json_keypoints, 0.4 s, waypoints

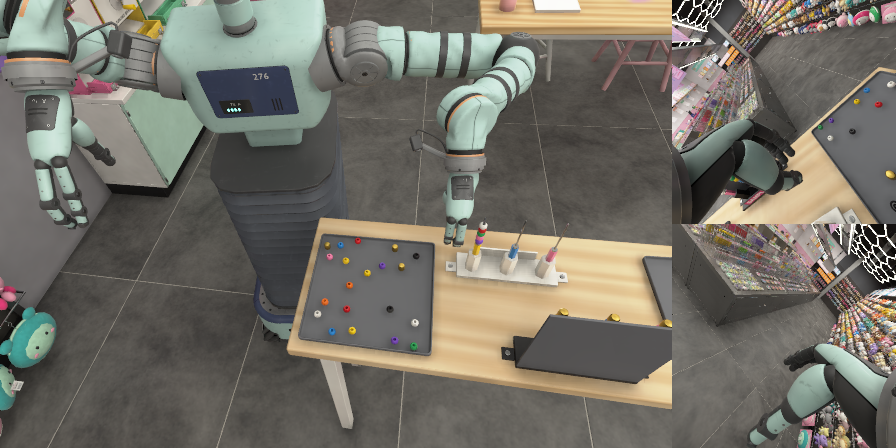R 527 -84 1250, 0 0 -100, 100 0 0, 81, tips 13 -10 103, 18 89 104, 3 90 105. L 413 385 985, 0 1 -100, -100 4 0, 18, tips 12 -24 105, 20 -55 106, 6 -54 106. Base. Camera 866 248 1592, -62 -9 -78, -3 100 -9
{"right": {"points": [527.6, -84.6, 1369.9, 477.2, -84.4, 1249.9, 577.8, -84.4, 1249.8], "thumb": [12.6, -10.3, 103.3], "index": [17.8, 89.0, 104.3], "middle": [3.4, 89.6, 105.3]}, "left": {"points": [413.2, 384.4, 1104.6, 393.7, 386.2, 984.7, 432.0, 384.5, 984.6], "thumb": [12.4, -23.8, 104.6], "index": [20.5, -54.8, 105.8], "middle": [5.8, -54.5, 105.6]}, "base": [0.0, 0.0, 0.000]}

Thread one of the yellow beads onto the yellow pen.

{"right": {"points": [527.2, -84.2, 1370.5, 476.8, -83.9, 1250.5, 577.4, -83.8, 1250.5]}, "left": {"points": [404.2, 268.3, 1017.3, 386.7, 276.0, 897.3, 421.7, 260.7, 897.3], "thumb": [12.5, -23.7, 104.6], "index": [20.5, -55.4, 105.8], "middle": [5.8, -54.4, 105.6]}, "base": [0.0, 0.1, 0.000]}
